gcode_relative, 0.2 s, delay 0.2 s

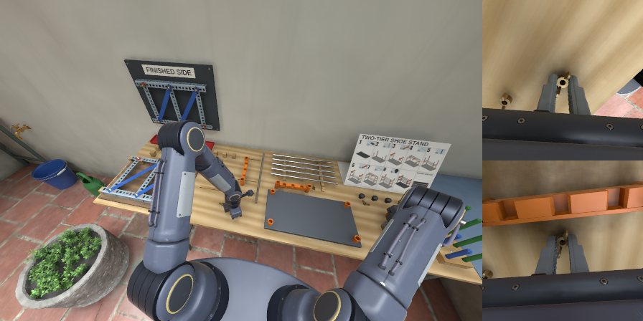R 470 -601 817, 0 0 -100, -100 1 0, 14. L 392 121 816, 0 0 -100, -86 -51 0, 14. Base. Camera 52 14 1594, 67 14 -73, 20 -98 0

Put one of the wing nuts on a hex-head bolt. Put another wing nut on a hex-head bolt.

T1 G91 G1 X0.2 Y-0.4 Z24.9 A0.1 B0.1 C0.0 S0.0
T2 G91 G1 X0.0 Y-0.3 Z22.3 A0.1 B0.2 C0.5 S0.3
